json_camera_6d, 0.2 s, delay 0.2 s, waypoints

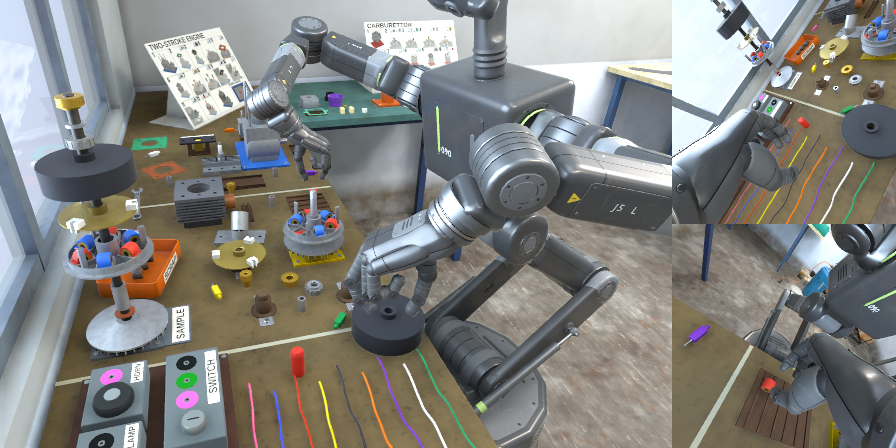R -55 -121 1195, -2 87 50, 97 -10 20, 15, tips 15 26 124, 15 68 125, 7 43 74, -10 40 66, -22 39 60. L 69 96 597, -1 87 50, 97 13 -20, 34, tips 15 -22 125, 24 -71 126, 6 -71 125, -10 -41 66, -21 -39 60. Base. Camera 555, 1 -87 -50
{"right": {"position": [-0.055, -0.121, 1.195], "rotation": [-0.226, -0.489, 0.843, 0.974, -0.099, 0.204], "gripper": 0.015, "thumb": [0.015, 0.026, 0.124], "index": [0.015, 0.068, 0.125], "middle": [0.007, 0.043, 0.074], "ring": [-0.010, 0.040, 0.066], "little": [-0.022, 0.039, 0.060]}, "left": {"position": [0.069, 0.096, 0.597], "rotation": [0.239, -0.479, 0.845, 0.971, 0.131, -0.201], "gripper": 0.034, "thumb": [0.015, -0.022, 0.125], "index": [0.024, -0.071, 0.126], "middle": [0.006, -0.071, 0.125], "ring": [-0.010, -0.041, 0.066], "little": [-0.021, -0.039, 0.060]}, "base": [0.000, 0.000, 0.000]}

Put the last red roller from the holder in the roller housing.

{"right": {"position": [-0.056, -0.113, 1.198], "rotation": [-0.231, -0.482, 0.845, 0.973, -0.102, 0.208], "gripper": 0.015, "thumb": [0.016, 0.026, 0.124], "index": [0.015, 0.068, 0.125], "middle": [0.007, 0.043, 0.074], "ring": [-0.010, 0.040, 0.066], "little": [-0.021, 0.039, 0.060]}, "left": {"position": [0.068, 0.096, 0.597], "rotation": [0.239, -0.479, 0.845, 0.971, 0.131, -0.201], "gripper": 0.034, "thumb": [0.015, -0.022, 0.125], "index": [0.024, -0.070, 0.126], "middle": [0.006, -0.070, 0.125], "ring": [-0.010, -0.041, 0.066], "little": [-0.021, -0.039, 0.060]}, "base": [0.000, 0.000, 0.000]}
